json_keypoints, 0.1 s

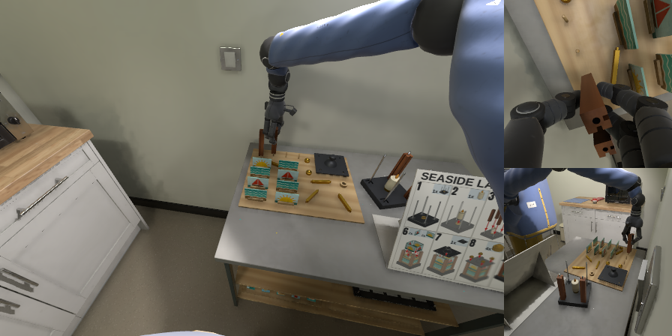R 873 169 115, 0 0 -100, -97 26 0, 2, tips 0 -15 175, 15 20 178, -15 -1 173. Base. Camera 138 25 612, 70 23 -68, 32 -95 0
{"arm": {"points": [872.9, 169.0, 234.9, 883.8, 166.3, 114.9, 862.5, 172.1, 114.8], "thumb": [0.0, -14.7, 175.3], "index": [15.2, 20.4, 178.5], "middle": [-15.2, -0.8, 172.7]}, "base": [0.0, 0.0, 0.000]}

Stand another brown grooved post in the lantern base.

{"arm": {"points": [870.4, 153.7, 272.8, 880.4, 152.0, 152.8, 860.8, 156.0, 152.8], "thumb": [0.0, 1.1, 168.4], "index": [15.2, -0.7, 170.4], "middle": [-15.2, -1.3, 172.9]}}
